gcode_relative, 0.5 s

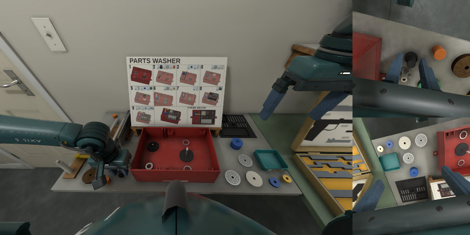R 325 -269 297, 0 0 -100, 0 100 0, 110. L 305 209 31, 0 0 -100, 1 100 0, 31. Base. Head 0 42. Camera 113 0 478, 74 0 -67, 0 -100 0

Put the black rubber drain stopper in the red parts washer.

T2 G91 G1 X0.1 Y0.3 Z-1.5 A0.0 B0.0 C0.0 S0.5
